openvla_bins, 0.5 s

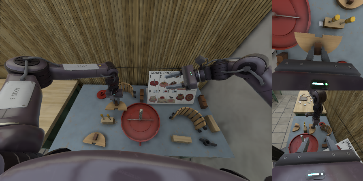R 169 -46 477, -84 17 52, 11 -87 47, 58. L -149 90 692, -1 74 68, -100 -1 0, 21. Base. Camera 735, 0 -62 -78

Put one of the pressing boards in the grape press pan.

128 128 128 128 128 128 134 218 148 117 128 131 132 2 128 128 128
